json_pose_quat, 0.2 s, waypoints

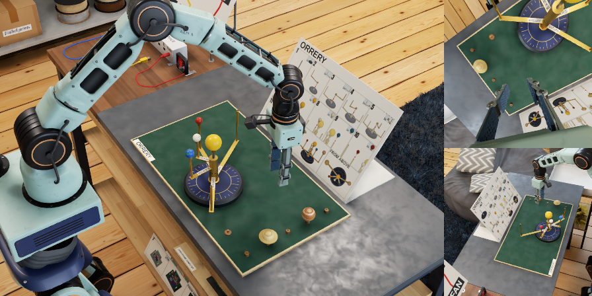R 550 -192 142, -1 0 -100, 27 96 0, 48. Base. Camera -186 -1033 1242, 41 61 -68, 84 -55 1
{"arm": {"position": [0.550, -0.192, 0.142], "rotation": [0.004, -0.135, -0.991, 0.001], "gripper": 0.048}, "base": [0.000, 0.000, 0.000]}

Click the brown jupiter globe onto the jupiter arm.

{"arm": {"position": [0.565, -0.242, 0.120], "rotation": [0.000, -0.144, -0.990, 0.002], "gripper": 0.052}}
